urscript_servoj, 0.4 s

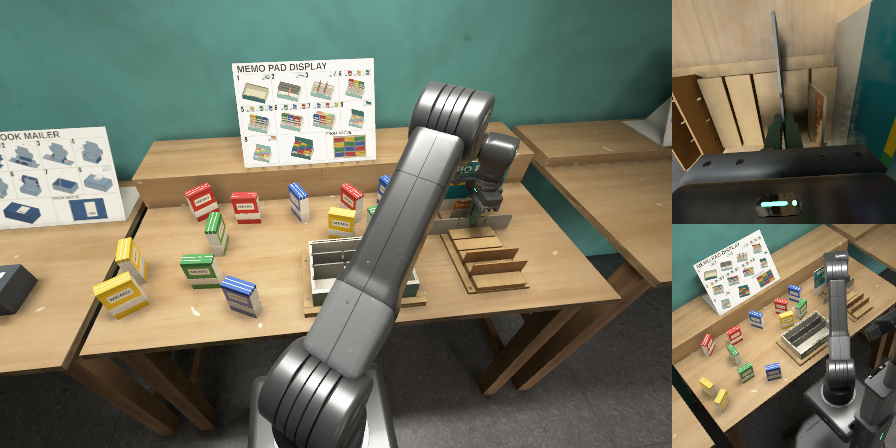R joints 39 63 50 0 67 -130, 539 -477 64, 0 0 -100, 100 0 0, 5. Torso joints 473. Base. Head -6 44. Camera -86 -12 698, 71 -8 -70, -11 -99 0
servoj([0.6870, 1.0935, 0.8766, 0.0006, 1.1735, -2.2615])
rq_move(244)
set_torso([0.473])
set_base([0.000, 0.000, 0.0000])
set_head([-0.1096, 0.7709])

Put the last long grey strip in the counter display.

servoj([0.6867, 1.0819, 0.8746, 0.0007, 1.1865, -2.2612])
rq_move(255)
set_head([-0.1079, 0.7708])
